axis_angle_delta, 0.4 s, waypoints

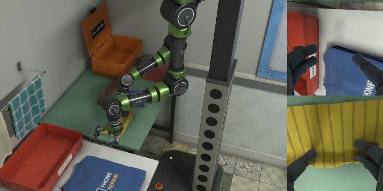R 372 199 30, 0 -1 -100, 0 -100 1, 63, tips 0 -40 146, 12 40 147, -12 40 147. L 351 471 121, 50 0 -87, -87 0 -50, 59, tips 0 39 146, 12 -37 146, -12 -38 146. Base. Camera -278 1647 1401, 27 -75 -60, -94 -34 1

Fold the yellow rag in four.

right position: -0.6 0.0 -1.0; rotation: 0.04 1.00 0.03 0.1; gripper: 6.3; thumb: 0.0 0.0 0.0; index: 0.0 0.0 0.0; middle: 0.0 0.0 0.0
left position: 0.0 0.0 0.0; gripper: 6.0; thumb: 0.0 0.0 0.0; index: 0.0 0.0 0.0; middle: 0.0 -0.1 0.0
base: 0.0 0.0 0.0
